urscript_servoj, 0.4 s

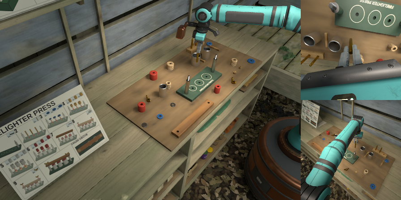R joints -1 13 85 0 82 -5, 791 10 174, 0 0 -100, -10 100 -1, 11. Camera 513 1213 960, 31 -64 -70, -90 -44 0
servoj([-0.0148, 0.2249, 1.4786, -0.0049, 1.4310, -0.0820])
rq_move(230)

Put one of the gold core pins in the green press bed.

servoj([-0.1668, 0.2018, 1.5553, -0.0004, 1.3780, 0.0692])
rq_move(255)
